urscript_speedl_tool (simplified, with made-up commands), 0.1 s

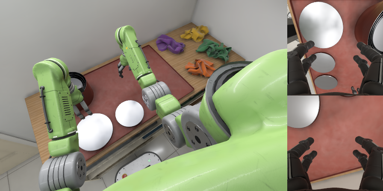R -81 642 532, 0 100 0, -98 0 -22, 94, tips 18 -56 147, 18 54 147, -18 53 147, -18 -55 147. L -295 587 277, 0 100 0, -54 0 84, 96, tips 18 57 147, 18 -55 147, -18 -55 147, -18 55 147. Base. Head -30 60. Camera 778, 0 87 50, 100 0 0

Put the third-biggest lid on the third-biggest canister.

right: speedl(in_tool([0.078, -0.011, 0.039, -0.02, -0.02, -0.68]), a=5)
right: rq_move(71)
right: set_thumb([0.000, 0.000, 0.000])
right: set_index([0.000, 0.000, 0.000])
right: set_middle([0.000, 0.000, 0.000])
right: set_ring([0.000, 0.000, 0.000])
left: speedl(in_tool([-0.061, -0.059, 0.039, 0.02, -0.03, -0.06]), a=5)
left: rq_move(59)
left: set_thumb([0.000, 0.000, 0.000])
left: set_index([0.000, 0.000, 0.000])
left: set_middle([0.000, 0.000, 0.000])
left: set_ring([0.000, 0.000, 0.000])
set_base([0.000, 0.000, 0.00])
set_head([0.00, 0.00])
